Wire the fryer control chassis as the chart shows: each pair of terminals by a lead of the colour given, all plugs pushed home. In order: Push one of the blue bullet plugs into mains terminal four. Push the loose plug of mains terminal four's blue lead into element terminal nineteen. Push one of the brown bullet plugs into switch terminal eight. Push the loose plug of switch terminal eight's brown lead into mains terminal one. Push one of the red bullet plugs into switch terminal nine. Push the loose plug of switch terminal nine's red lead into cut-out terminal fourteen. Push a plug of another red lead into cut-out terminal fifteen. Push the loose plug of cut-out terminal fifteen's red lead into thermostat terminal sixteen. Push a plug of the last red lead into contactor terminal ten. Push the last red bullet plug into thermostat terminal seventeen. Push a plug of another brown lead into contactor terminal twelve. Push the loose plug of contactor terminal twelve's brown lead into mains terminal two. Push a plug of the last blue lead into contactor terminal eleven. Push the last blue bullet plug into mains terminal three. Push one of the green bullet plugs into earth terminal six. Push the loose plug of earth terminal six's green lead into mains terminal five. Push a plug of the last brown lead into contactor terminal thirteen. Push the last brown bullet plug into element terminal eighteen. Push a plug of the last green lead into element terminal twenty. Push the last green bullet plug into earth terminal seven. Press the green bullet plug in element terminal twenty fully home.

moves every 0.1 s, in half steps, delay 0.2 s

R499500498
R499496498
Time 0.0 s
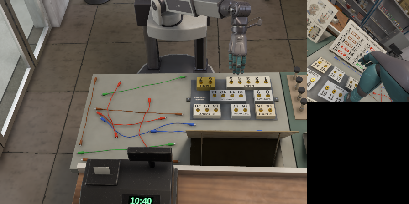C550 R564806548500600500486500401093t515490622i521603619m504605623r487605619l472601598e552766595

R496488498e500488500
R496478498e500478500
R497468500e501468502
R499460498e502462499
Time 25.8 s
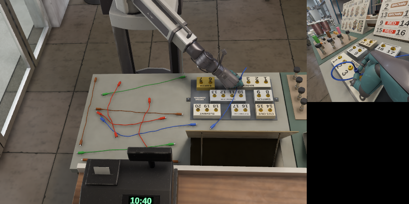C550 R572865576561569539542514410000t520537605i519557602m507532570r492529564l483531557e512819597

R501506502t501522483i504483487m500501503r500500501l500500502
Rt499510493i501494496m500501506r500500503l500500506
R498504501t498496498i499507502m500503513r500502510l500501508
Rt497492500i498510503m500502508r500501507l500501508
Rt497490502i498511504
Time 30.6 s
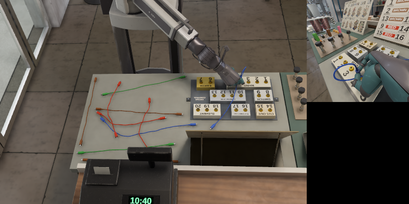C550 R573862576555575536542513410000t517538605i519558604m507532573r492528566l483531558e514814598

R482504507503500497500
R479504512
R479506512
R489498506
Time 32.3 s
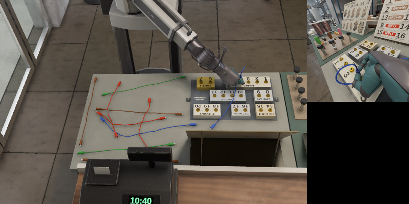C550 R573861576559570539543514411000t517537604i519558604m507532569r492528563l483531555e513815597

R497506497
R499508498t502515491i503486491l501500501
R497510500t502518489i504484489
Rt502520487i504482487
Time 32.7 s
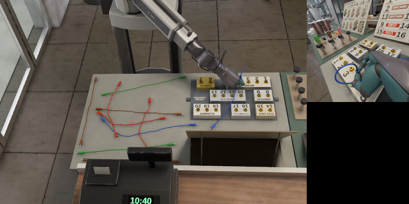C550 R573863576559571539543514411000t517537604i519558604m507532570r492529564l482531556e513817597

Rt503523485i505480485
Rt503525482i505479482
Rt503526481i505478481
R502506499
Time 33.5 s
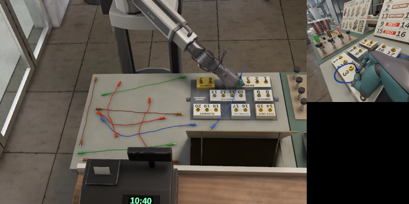C550 R573864576559571539543514411000t518537604i520557603m507532570r492529564l483531556e513818597

R503520500
hold
hold
hold
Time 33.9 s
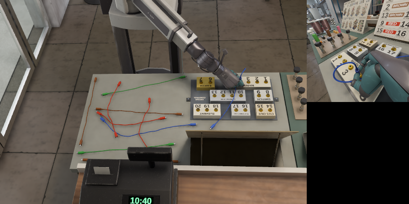C550 R573865576559571538543513410000t519536604i520557602m507532570r492529564l483531556e513819597

R503508500
R503500500
R503500500
R500500500
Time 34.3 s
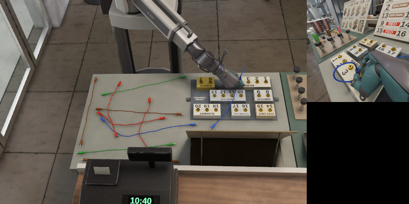C550 R573865576559571538543513411000t520536604i520557602m507532570r492529563l483531556e513819597

hold
hold
R502502499t502523483i504481485m500500501r500500501l500500502
R502504499t501513493i502491494m500501508r500500503
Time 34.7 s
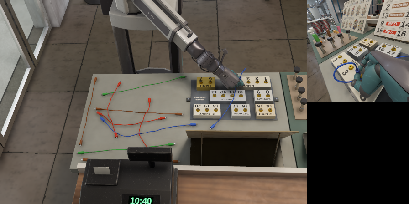C550 R573865576559571539543513411000t518537604i520557603m507532570r492529564l483531556e513818597

Rt499498499i499504501m500501509r499501510l500500509
R499502498t499492501i497510502m499504513r499501507l500501512
Rt498491502i494511502m499503510r499501507
Rt499492502m500503507r500501505
Rt500498499i499502500m500501503r500502506
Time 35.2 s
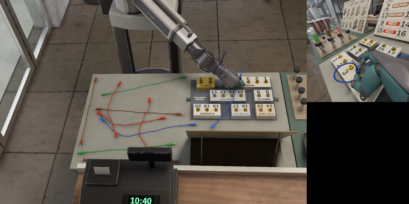C550 R573865576559571539543513411000t518534604i520561604m507534580r492529571l482531564e513819597

Ri500499500r500503506l501501502
Rr500503506l501501502
Rl500501502
Rt500501500r500502503
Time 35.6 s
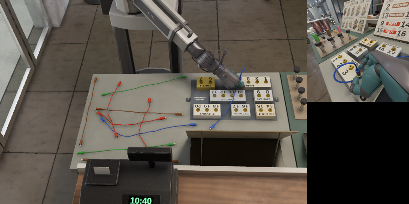C550 R573865576559571539543513411010t517528604i518568605m506536587r491531578l482532569e513819597

Rr499502501
R493496495t500497500i500503500
R481482490499504498500t500497500r500501500
R470462483496506495500r500500499
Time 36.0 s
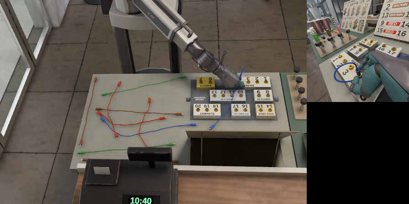C550 R573865576559571539543513411008t517528604i518567605m506536587r491532581l482533571e513819597

R465438482495506494500r500499498
R465424480491504495500r500498497
R471422472479500499500r500499498
R475434464471494506500
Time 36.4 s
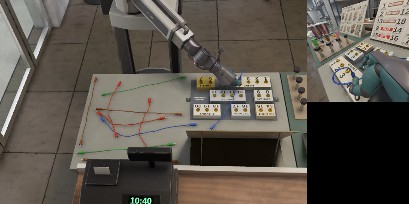C550 R569859573561571535540511409013t517526604i518570605m506536587r491533581l482533571e508813598

R470454452469492513500r500499499
R467472444467492517500
R468482443468492518500
R468490446470494520500
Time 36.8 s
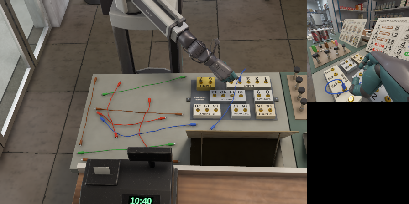C550 R561843565557579522543494410013t517526604i518570605m506536587r491532579l482532571e503801596

R469494447469492523500
R469496450472492523500
R471496449474492525500
R473496452474492525500
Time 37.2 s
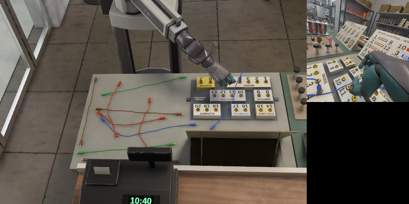C550 R554841552543590505550480416013t517526604i518570605m506536587r491531579l482532571e501797591

R472498453474490525500
R472500453475490526500
R472500453476490528500
R472500453476490528500
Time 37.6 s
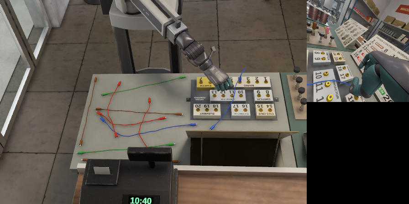C550 R547841541526596488561475425013t517526604i518570605m506536587r491531579l482532571e501795586

R472500453476490528500
R473502452477490529500
R472506450479490531500
R470510452480490529500
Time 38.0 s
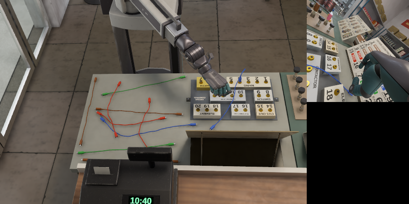C550 R541841530507596472572476435013t517526604i518570605m506536587r491531579l482532571e501794581

R470516452481490531500
R473526455483490532500
R479542463486488533500
R484554472490488532500
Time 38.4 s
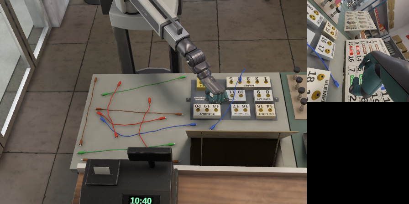C550 R534843519488590458581485444013t517526604i518570605m506536587r491531579l482532571e503796574

R488558479493488529500
R491556486495488525500
R495546494498492517500
R497536497500496510500
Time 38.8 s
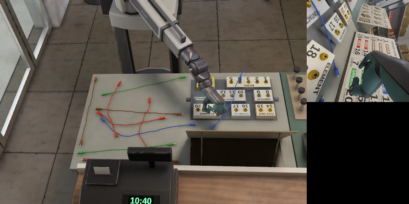C550 R530854512471581448588501453013t517526604i518570605m506536587r491531579l482532571e506804569

R499518498
hold
hold
hold
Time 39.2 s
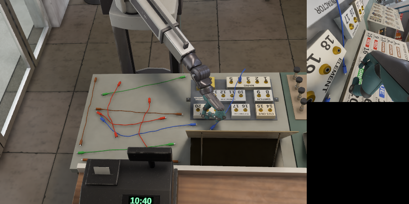C550 R529861511466577446590509456013t517526604i518570605m506536587r491531579l482532571e507811568

R499512496499502498500t500502500i500498500
R501526494496504495500t500502499i500498499r500500499l501500500
R501538494494508492500t500509497i501491496m500499497r501499496l501499498
R501542494492510491500t500502500i500498500m500501500r500500499l501500500
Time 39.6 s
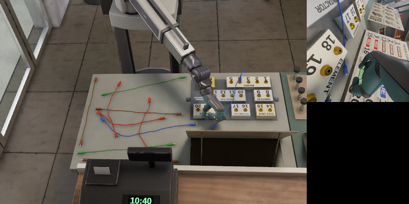C550 R529863511467577446589507455011t517526604i518569605m506536587r491531579l482532571e507812568

R499542496495506494500t501505499i501495499m500500499r500500498l500500499
R499534498t500497502i499503502m500501502r500500501l500501502
R497524500
R499514498
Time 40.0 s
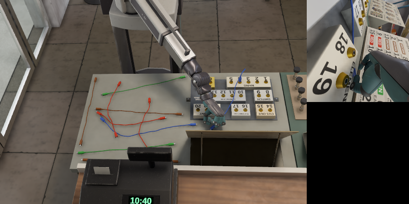C550 R530872510467577445587501451003t518532603i518564604m506536585r491531578l482532569e508821569

R499508498t500499500
Rr500500499
hold
hold
R497504500502500499500t500503500i500497500
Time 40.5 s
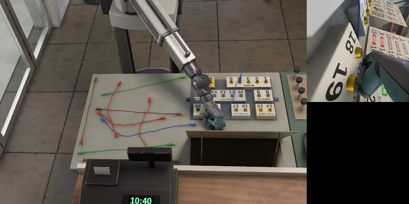C550 R530875510468576444587501451008t518529604i518566604m506537587r491531579l482532571e508824569

Rt500505500i501496500
R497504500503500500500
R496504498504500499500i501496500
R496504498t500502500i501496500
R496504498503500500500i500496500
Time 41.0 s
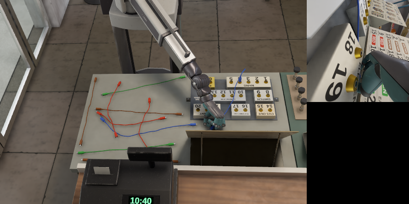C550 R530875510468577445587500451003t518533604i518565605m506537587r491531579l482532571e508824568

R496504498504500499500t500502500i500496499
Rt500502500i501496499
Rt500503500i501496499
Rt500500499i500498500
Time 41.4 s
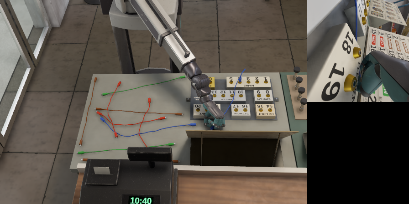C550 R530875510470579447587500451000t517535604i518562604m506537587r491531579l482532571e507823568

Rt501504496i501495497m500498496r500499496l501499497
Rt502509494i502491495
Ri502491495m500498496r500499496l502499496
R497502500503500500500t501511495i501491496m500498496r500499496l502500496
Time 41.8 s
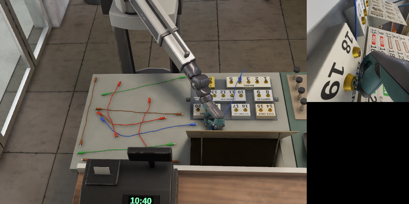C550 R530875510470579447587500451000t517535604i519560604m506537587r491531578l482532570e507823567

Rm500498496r500499496l502500496
Rt502511494m500499496r500499496l501499496
Rm500499496r500499496l500499496
Rm500499496r500499496l500499496
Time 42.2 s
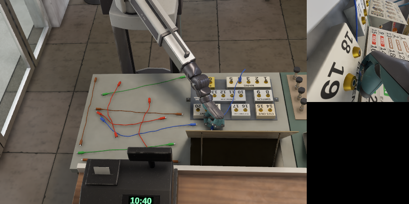C550 R530875510470580448587501450000t517537603i519558602m506534581r492530574l483531565e507823567

Rm500499496r500499496
R497498500m500499496r500499496l501500498
R500482503500500497500m500499496r500500496l501501498
R502462506503502495500t501509494i501493497m500500497
R500448510511508491500t501506496i501496499m500500497r500500497l500501499
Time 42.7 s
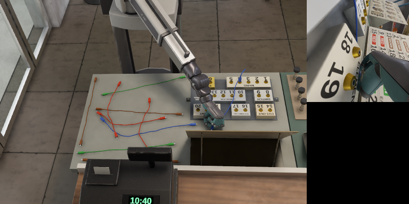C550 R530875510469580448587501450000t517537604i519558603m507532575r492528568l483530559e507823567

R498444510521514488500t501505497i500497499r500500497
R496444508527516485500m500501498
R495448507530514486500r500501498
R495452507530512486500
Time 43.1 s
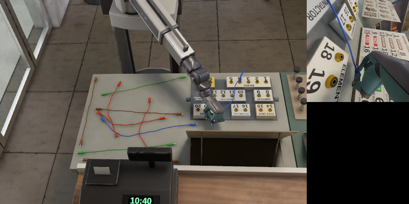C550 R530865513472586457584500445000t517537604i519559604m507532571r492528565l483531556e507812567

R495456507531510484500
R495460507531508484500
R494462505530506483500t501506496i501495498
R495462507532504482500t501507495i501494497
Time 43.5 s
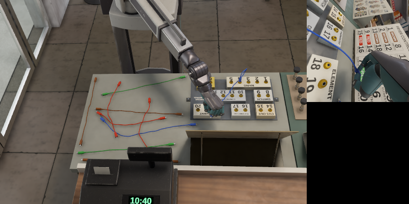C550 R530855516479596480578504438000t517537604i519559604m507533570r492529564l483531556e505799561

R495464507532502482500t501508495i501493496
R494464508532500482500t502509494i502492496
R493466511530498480500t502511493i502491495
R492468515530496480500
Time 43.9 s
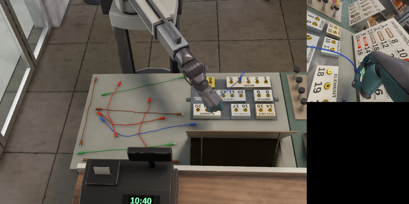C550 R530846518492600503577508437000t517537604i519558603m507533570r492529564l483531556e499791554

R490474519530494480500t502512493i501490495
R491486523530494480500
R488498526532494482500
R489512525532492482500
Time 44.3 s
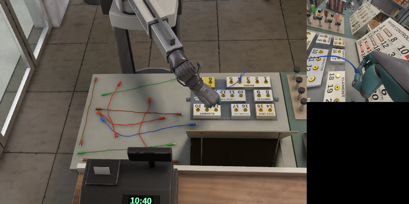C550 R529839523506596526580511441000t517537604i519558603m507533570r492529564l483531556e492787546

R489524522530490483500
R491530518530490483500
R492532512533492483500
R493536511532492482500
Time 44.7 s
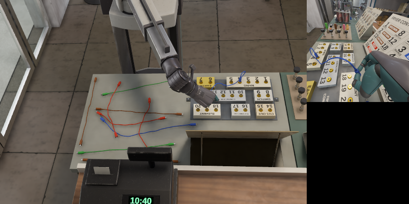C550 R528841529517586548585512449000t517537604i519558604m507533570r492529564l483531556e486793541

R493542511529492481500t502511493i501493496
R495546509525492487500t502508495i501496498
R495550507521494491500
R495546504515498496500t502506496i501496498
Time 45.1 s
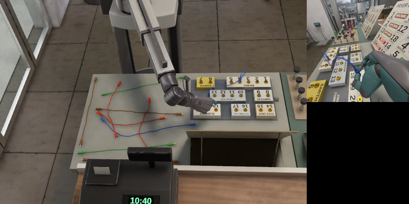C550 R527849533524570567590511457000t517537604i519558604m507533570r492529564l483531556e482807533

R497540503508500501500
R498522501504500502500
hold
hold
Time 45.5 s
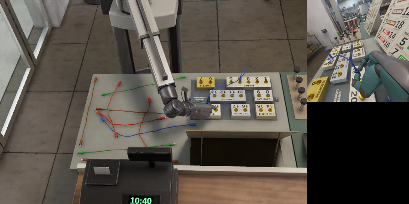C550 R527857535525561575591512461000t518537604i519558604m507533570r492529564l483531556e481820529

hold
hold
R499506498503500495500
R499512498505500491500
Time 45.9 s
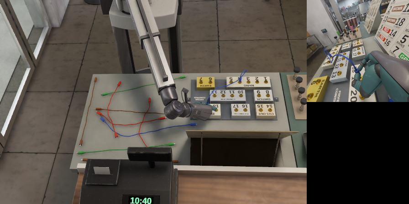C550 R527859535524560576591513461000t518537604i519558604m507533570r492529564l483531556e482821529

R499514498502500493500
R499512498
R499508498
R500506500
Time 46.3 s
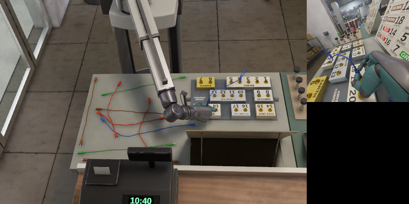C550 R527861535527557577592509461000t518537604i519558604m507533570r492529564l483531556e481825528

R500506500t500508496
R497508500t500509495i501494497
Rt500510494i501493497
Rt500511493i501492496
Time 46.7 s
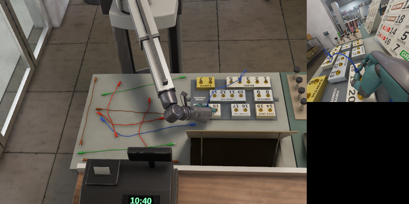C550 R527863535527557577592509461000t519537604i519558603m507533570r492529564l483531556e481826528

Rt500512493i501491496
Rt500513492
R498506501t501516490i502489494m500500501l500500502
R498512501t502523483i504483488
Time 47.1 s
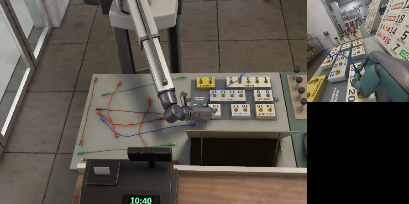C550 R527863535527558577592509461000t519537604i519557603m507533570r492529564l483531556e481826528

R500518503t502525480i504480485
R501520502t502526479i503480485l501500501
R500524503m500500499l501500500
Rt501526480i505480483
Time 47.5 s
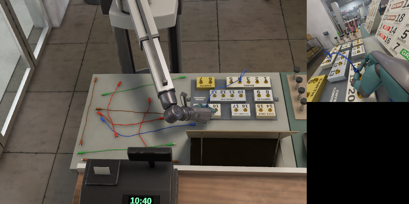C550 R527864535527558577592509461000t520537604i520557602m507533571r492529564l483531557e481827528

Ri505480484
hold
hold
hold
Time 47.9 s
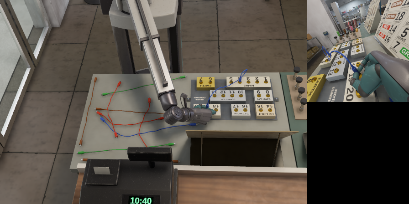C550 R527865535527558577592509461000t522537605i519556602m507533570r492529564l483531557e481829528

hold
hold
hold
R499508506t499515491i502489493
R499506506t500500499i500500501r500500501
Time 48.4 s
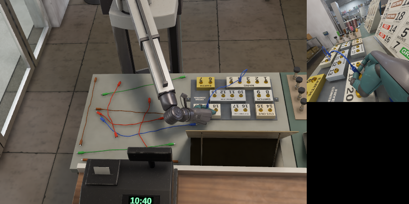C550 R527865535527558577592509461000t522537605i519556602m507533570r492529564l483531557e481829528

Rt500499500i500501500r500500501
Rr500500499
Rt499499500i499501500r500500499
Rt499498500i499501501
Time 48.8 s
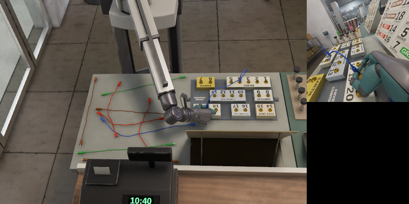C550 R527866535527558577592509461000t523536604i520557602m507533570r493529565l483531557e481829528

Rt499494502i499505502m500500501r500500501l500500501
Rt496491501i498510504m500502505r499500503l499500502
R498500501502500499500t496493500i498511504m500502508r499499506l499500509
Rt497498499i499505502m500502512r499501509l500499508
